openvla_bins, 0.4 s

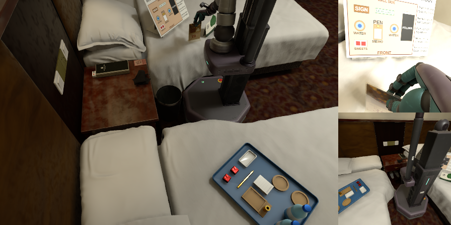R 202 -660 1557, -35 66 67, -35 -75 56, 0, tips 15 40 124, 23 55 125, 6 54 125, -9 41 57, -22 41 52. Base. Camera 1546, -1 -59 -80

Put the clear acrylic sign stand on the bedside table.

65 135 85 128 107 100 0 128 128 128 128 128 128 128 128 128 127 129 127 128 128 128 128 128 128
